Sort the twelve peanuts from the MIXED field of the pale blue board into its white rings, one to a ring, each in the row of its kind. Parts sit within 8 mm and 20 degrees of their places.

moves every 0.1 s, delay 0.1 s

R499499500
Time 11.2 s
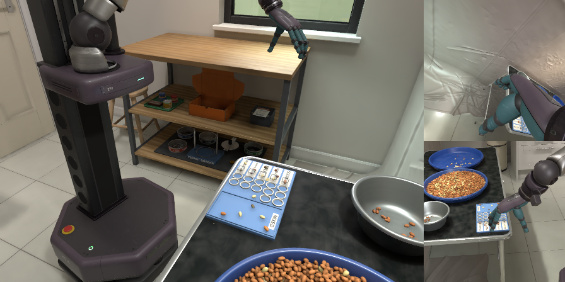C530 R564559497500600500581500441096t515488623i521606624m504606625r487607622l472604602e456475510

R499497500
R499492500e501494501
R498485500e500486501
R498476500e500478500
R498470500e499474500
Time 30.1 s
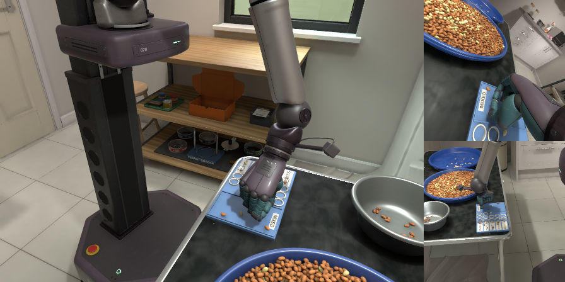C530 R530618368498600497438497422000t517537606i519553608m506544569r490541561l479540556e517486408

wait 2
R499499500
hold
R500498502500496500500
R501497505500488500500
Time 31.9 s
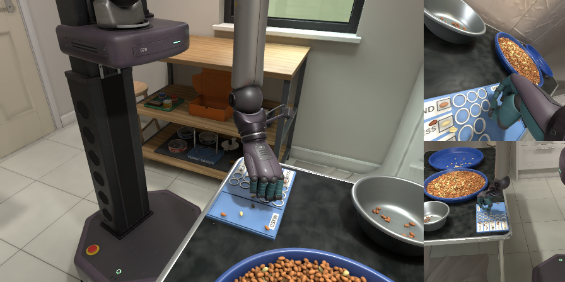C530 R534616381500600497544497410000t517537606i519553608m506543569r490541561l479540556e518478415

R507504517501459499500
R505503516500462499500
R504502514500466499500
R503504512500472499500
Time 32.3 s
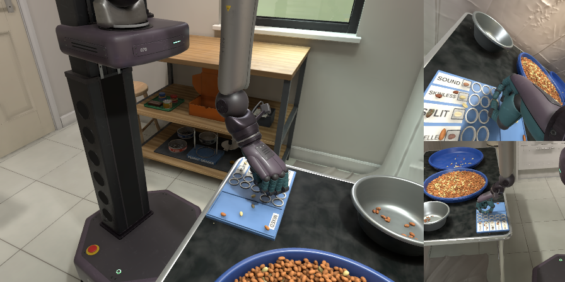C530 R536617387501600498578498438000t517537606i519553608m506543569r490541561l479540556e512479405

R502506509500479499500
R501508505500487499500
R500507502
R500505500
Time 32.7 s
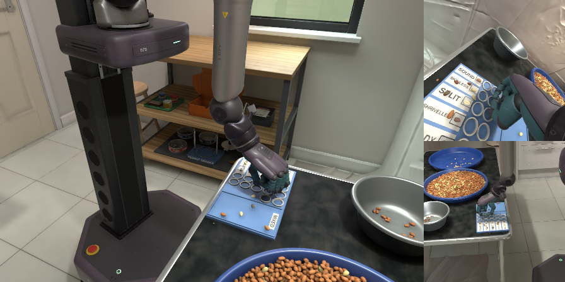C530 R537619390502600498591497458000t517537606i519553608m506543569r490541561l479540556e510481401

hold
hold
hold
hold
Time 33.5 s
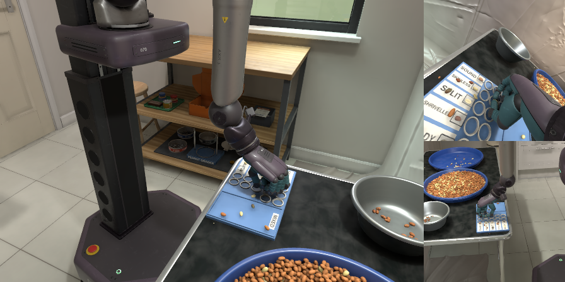C530 R537620390503600498591497459000t517536606i519554608m506543569r490541561l479540556e510482400

R499491500t500497500i499506500m500500501r500500501l500500501
R499480501t500499500m500500502r500500502l500500502
R499471501r500499503
R499474500m500500502r500500502l500500502
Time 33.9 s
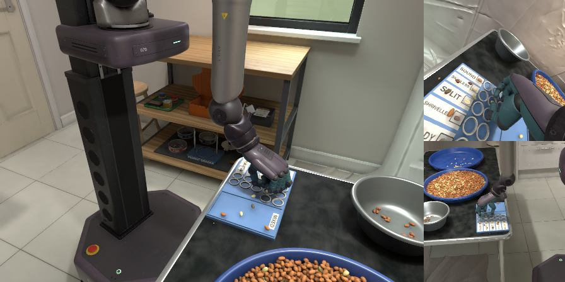C530 R537617390503600498591497459004t517533606i518560608m507543570r490541563l478540557e509477401

Rm500500502r500500502
Rm500500502r500500502
Rm500500502
Rm500500502l501499501
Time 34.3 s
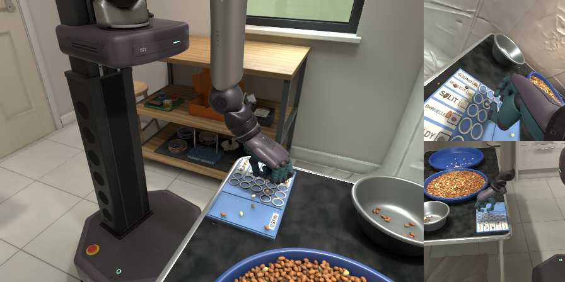C530 R537612390503600498591497459004t517533606i518561608m507543573r490540566l478540558e507473402

hold
Rt504502501i500503502m500500502
Rt524513502i498520509m499500514r500499505l500500501
Rt541529495i501553507m497528545r498509534l499500514
Rt542545482i505568493m497581544r494551553l493521540
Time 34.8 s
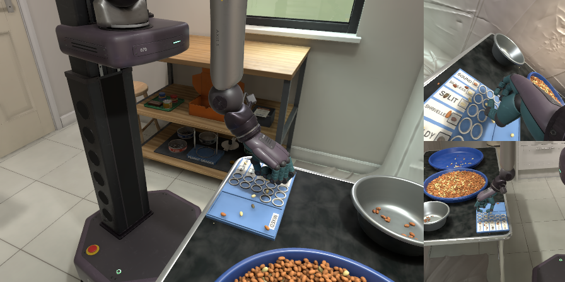C530 R537612390503600498591497459003t532539609i517574615m506542584r490539570l479539560e507473402

Rt522552470i508553484m499601514r493596530l482563537
Rt498545469i508526485m501576486r495588500l482577513
Rt491527480i505510492l487560486
Rt496510491i503502498m500507495l497525485
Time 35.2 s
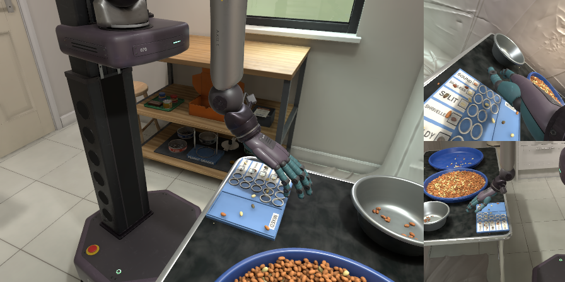C530 R537612390503600498591497459028t564597577i525637603m504644610r483632609l461607599e507473402

Rt497497505i502494506m500481511r500493505l499506495
Rt493487515i502484513m500425514r503451517l502479513
Rt483482519i502481515m501398476r506408493l512434510
Rt478482514i501480513m501422442r506415453l518420476
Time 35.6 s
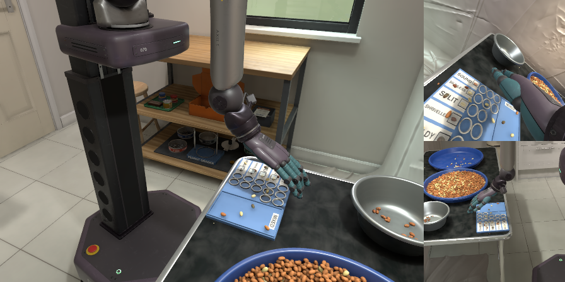C530 R537612390503600498591497459002t555594585i528628611m504595626r485605620l461606599e507473402

Rt482489506r504454439l513445452
Rt488496502i500491504l507483458
Rt496498500m500500493l502501483
Rt499498500l501501495
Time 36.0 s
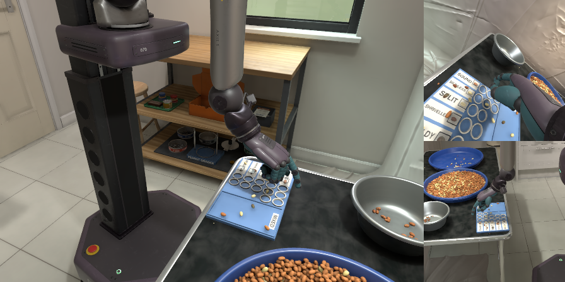C530 R537612390503600498591497459000t533581594i529610621m505540565r490538560l477537556e507473402

R495499504501499500500t500497500
R488499510501497502500t501498500
R478499517502495504500t500499500
R469499524502492505500
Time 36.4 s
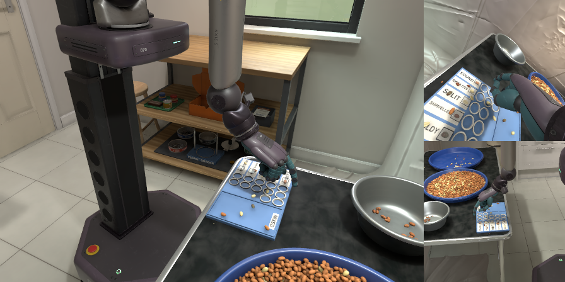C530 R535612391501600499592498460000t534579594i529610621m505540564r490538559l478537554e507473402

R464499528502490506500
R461500530502489507500
R461500531502489507500
R461500532502489507500
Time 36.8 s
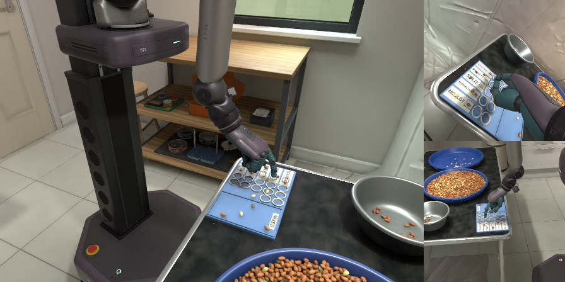C530 R522612402493600501596507472000t533578594i529610621m505540564r490538559l478537554e506471402

R464499529502490507500
R471499524502492506500
R480500516501494504500
R489500509
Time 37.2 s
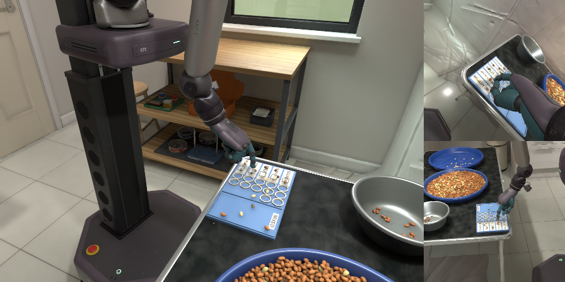C530 R512611410487599502597514482000t533578594i529610621m505540564r490538559l478537554e507471403

hold
hold
hold
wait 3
R500503503
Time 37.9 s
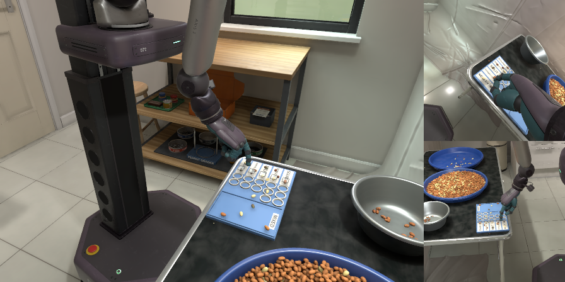C530 R511612411486599502598515483000t533578594i529610621m505540564r490538559l478537554e507471403

R501506505
R501509505
R501510503
R500508501
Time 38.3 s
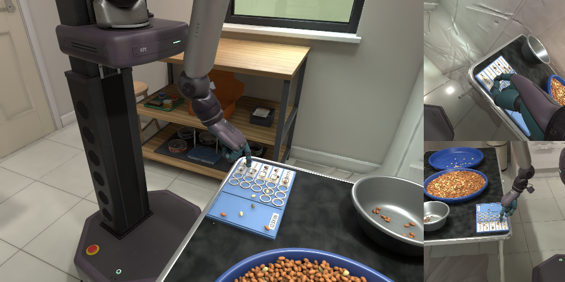C530 R511614412486599502597515483000t533578594i529610621m505540564r490538559l478537554e509473404

R499506501
R500503500
R501502500500500498500
R501505500499500491500
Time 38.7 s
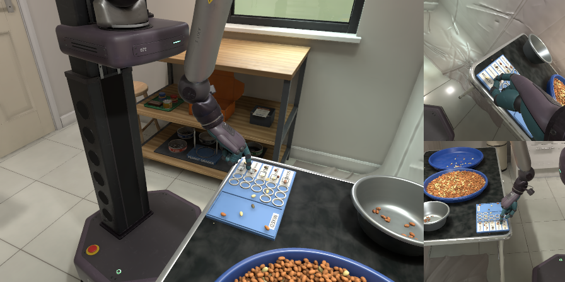C530 R511616413486599502598514483000t533578594i529610621m505540564r490538559l478537554e510475404

R500509500498500484500
R499510500497500482500
R500509499497500484500
R503505499498500489500
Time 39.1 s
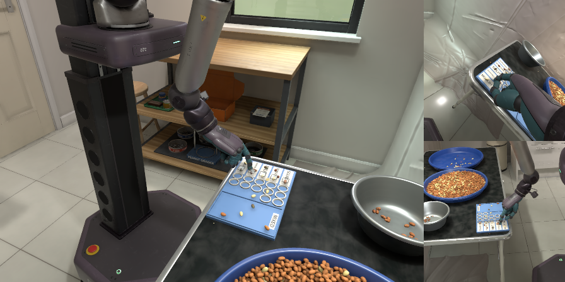C530 R513619412503600499599497483000t533578594i529609622m505540564r490538559l478537554e509486397

R504503499
R505501499
R505500500
R505499500i500501500
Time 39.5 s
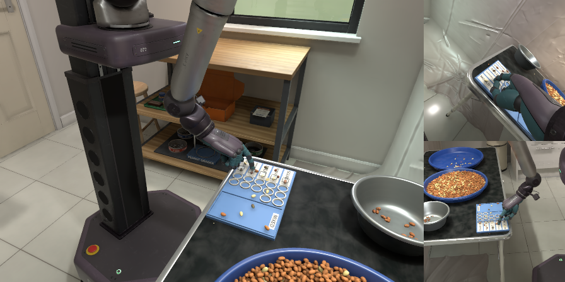C530 R514619412508600498598492483000t533578594i529609622m505540564r490538559l478537554e509489396

R506499499
R506500499
R505500499
hold
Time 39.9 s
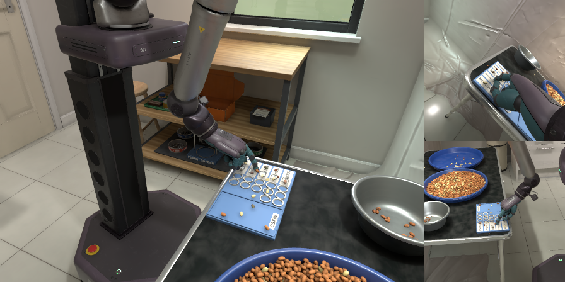C530 R516619412508600498598492483000t533578594i529610622m505540564r490538559l478537554e509488396

R500497500500500502500
R500489500502500509500i500501499
R500479500503500516500
R499474498503500518500i500499500
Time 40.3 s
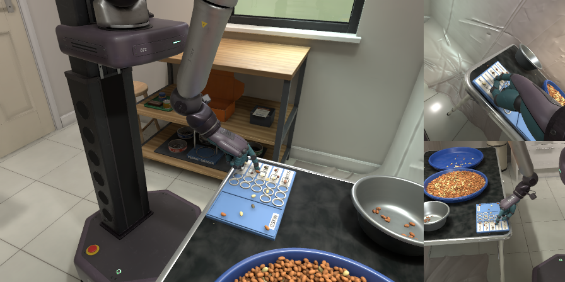C530 R517618412503600500599497483000t533578594i529610621m505540564r490538559l478537554e509486398

R498475496502500516500i500499500
R498483496501500511500
R498490497
hold
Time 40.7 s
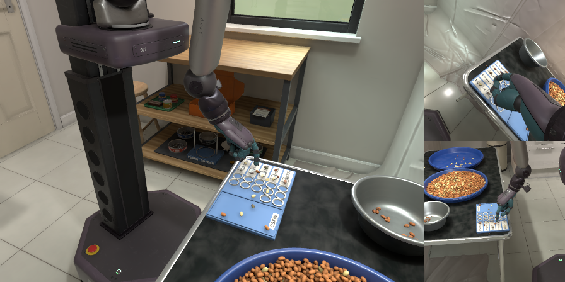C530 R516611411487599502598514483000t533578594i529610621m505540564r490538559l478537554e507470404

hold
hold
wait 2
R500500496500494499500
R501501492500487499500
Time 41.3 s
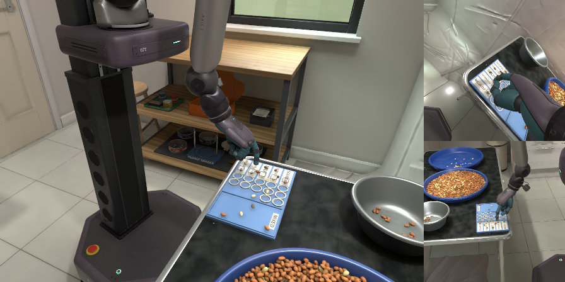C530 R516610410485599502598515485000t533578594i529610621m505540564r490538559l478537554e507468405

R503501486500479500500
R504501483501474500500e477498475
R505500480500470500500
R506500480500468500500
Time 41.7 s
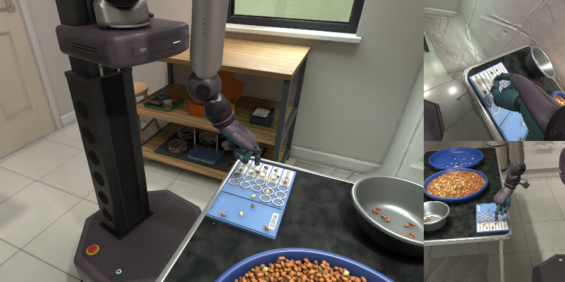C530 R517611406486599499599514507000t533578594i529610621m505540564r490538559l478537554e502468400

R508500479500466500500
R510500479500466499500e485505483
R511501479499466499500e503506498
R512501482499466500500e519508512
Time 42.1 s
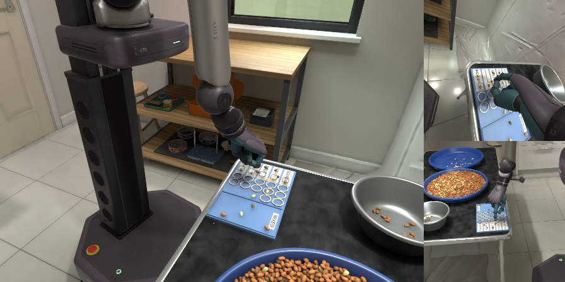C530 R521611399488599494589514543000t533578594i529610621m505540564r490538559l478537554e494468391

R513501485500466501500
R513500486500466501500
R513499488500468501500
R512500490500470501500
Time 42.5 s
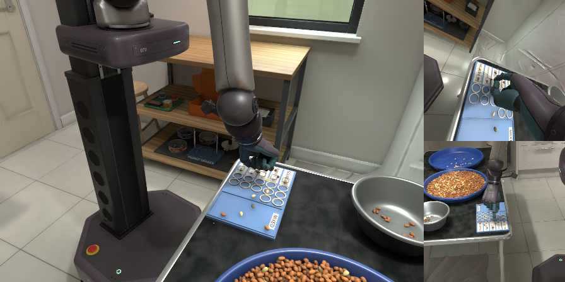C530 R526611394491599489567514573000t533578594i529610621m505540564r490538559l478537554e501471396

R511500493500475500500
R509501495500481500500
R505501497500488500500
hold
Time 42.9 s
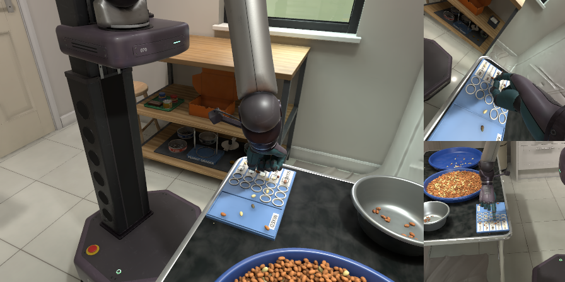C530 R529612391494599487544514589000t533578594i529610621m505540564r490538559l478537554e507475400

hold
hold
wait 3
R499502501
R498506502
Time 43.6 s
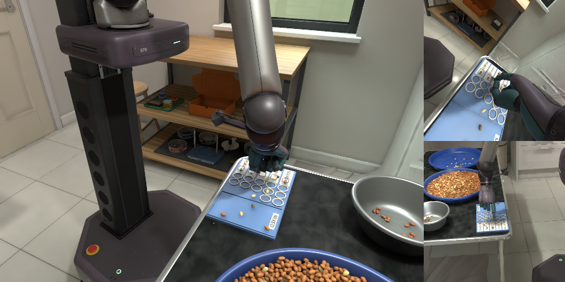C530 R530612391494599487541514590000t533578594i529610621m505540564r490538559l478537554e508476401

R498509502
R499510501
R499508500
R499506500
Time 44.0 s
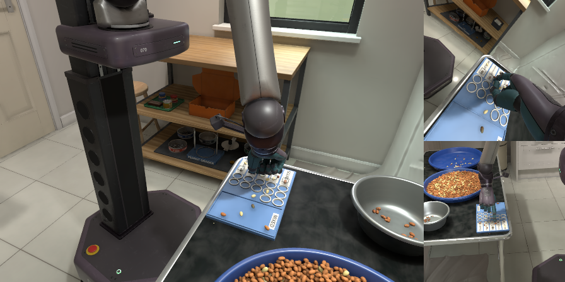C530 R530615391494599487541514590000t533578594i529610621m505540564r490538559l478537554e508478400

R499504501i499499501
R500503502501500499500
R500505501509500496500i499500501
R500509500517500492500e482527468
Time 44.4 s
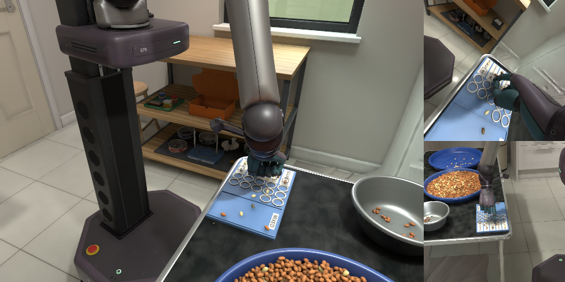C530 R530616392495599490541511590000t533578594i529609622m505540564r490538559l478537554e508480399

R500510500518500492500
R500508502514501493500i499500500
R501504504
R502502506i499500499
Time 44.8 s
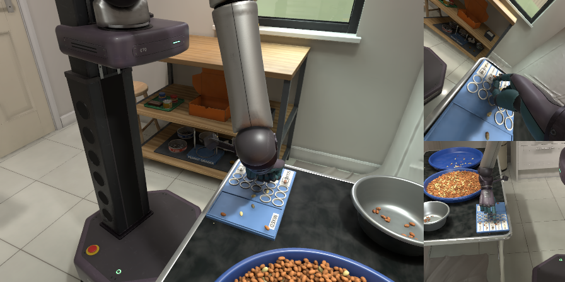C530 R530619393503600507541493591000t533578594i529608623m505540564r490538559l478537554e503488390

R502501506i499502499
R502500506500500500500
R502500506i499505498
R502500506
